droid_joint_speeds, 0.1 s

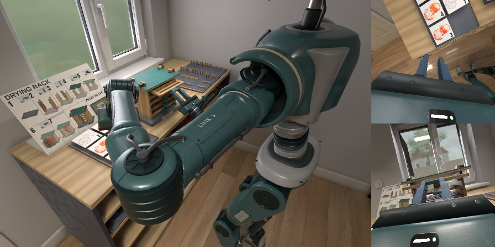R joints 32 11 -80 77 90 78 117, 517 -9 183, 87 1 49, 3 -100 -3, 31. L joints 103 93 -106 125 -106 67 5, 404 398 228, 42 0 -91, -46 -87 -21, 24. Torso joints 478. Base. Camera -99 638 654, 52 -60 -60, -76 -64 -2

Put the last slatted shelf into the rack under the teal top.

[0.19, -0.20, 0.11, -0.53, 0.02, -0.18, 0.30, 1.00, 0.00, 0.00, 0.00, 0.00, 0.00, 0.00, 0.00, 0.78, 0.000, 0.000, 0.000, 0.00]
